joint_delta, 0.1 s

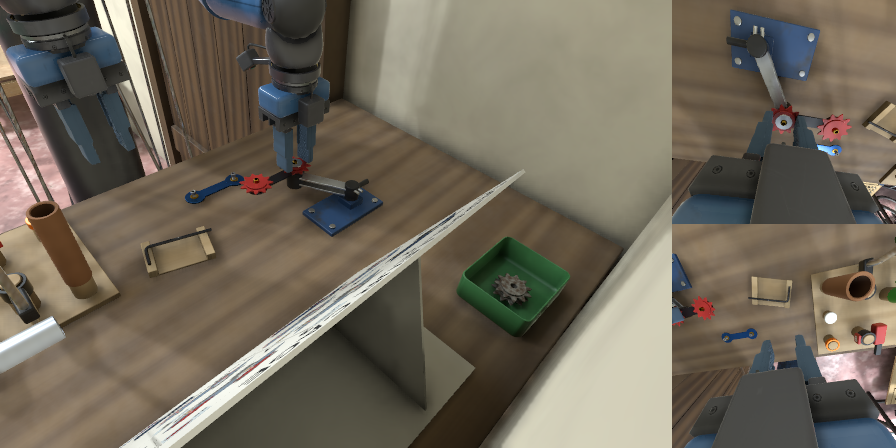R joints -33 -15 130 0 -109 33, 303 -70 977, 8 6 -99, 1 -100 -6, 33. L joints -8 -10 110 0 -100 9, 367 173 892, 0 0 -100, 2 -100 0, 32. Torso joints 797. Base. Camera 808 -184 1276, -51 53 -68, 68 73 6

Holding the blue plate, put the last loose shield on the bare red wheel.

R487504491498502477517 L501499515500486499506 B500500500
